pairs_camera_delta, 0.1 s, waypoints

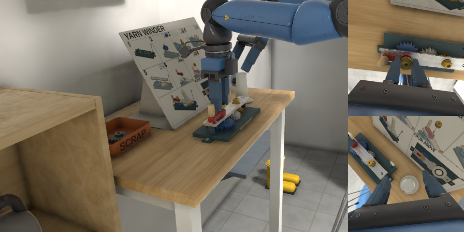R 205 -161 1108, -45 89 10, -38 -29 88, 74. L 118 -35 905, 8 94 34, 56 -32 76, 27. Base. Camera 357, -8 -94 -33

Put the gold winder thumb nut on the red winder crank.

R: position x=+0 y=+0 z=+0 rotation rx=-0.1 ry=-0.4 rz=-0.3 | L: position x=+1 y=+0 z=-1 rotation rx=-0.1 ry=-0.7 rz=-0.3 grip=+9 | base forward=+0 left=+0 turn_left=+0.0
